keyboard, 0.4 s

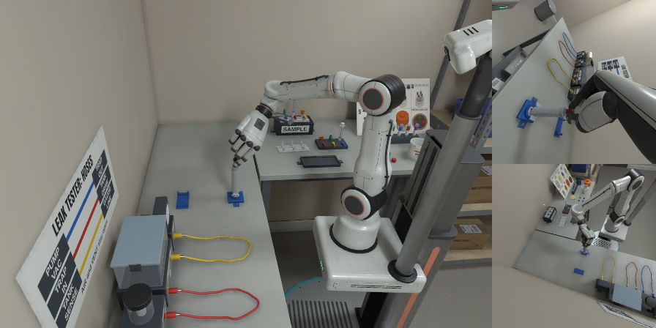R -18 681 1055, -56 83 1, -10 -6 -99, 0, tips 20 50 176, 24 79 178, 9 64 89, -15 61 79, -31 59 72. Base. Camera 863, 1 55 84, 100 -2 0

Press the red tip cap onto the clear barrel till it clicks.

> r2 z3 thumb -3 -21 6 index -2 23 9
